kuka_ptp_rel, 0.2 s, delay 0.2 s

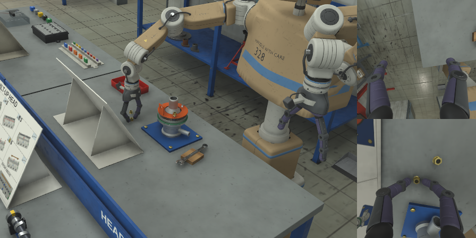R joints 84 26 -124 50 -57 18 -78, 478 -373 16, 0 0 -100, -94 -33 0, 23, tips 0 -20 146, 0 20 147. L joints -24 146 24 90 -76 49 -149, 372 427 382, 0 0 -100, 0 -100 0, 126, tips 0 75 146, 0 -74 147. Torso joints 605. Base. Camera 1099 991 961, -45 -72 -53, -86 50 6

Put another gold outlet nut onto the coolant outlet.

R: GRIP(0.0)
R: SET_thumb({thumb_x 0.0, thumb_y 4.4, thumb_z 0.0})
R: SET_index({index_x 0.0, index_y -3.6, index_z 0.1})
